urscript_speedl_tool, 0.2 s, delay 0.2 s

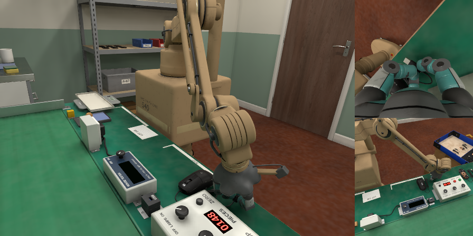R 168 398 485, 24 94 26, -63 35 -69, 7, tips 0 -5 104, 15 9 113, -16 9 113. Camera 431, 1 37 93, 100 -3 0

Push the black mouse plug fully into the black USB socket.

speedl(in_tool([0.000, 0.000, 0.000, 0.00, 0.00, 0.00]), a=5)
rq_move(255)
set_thumb([0.000, 0.000, 0.000])
set_index([0.000, 0.000, 0.000])
set_middle([0.000, 0.000, 0.000])
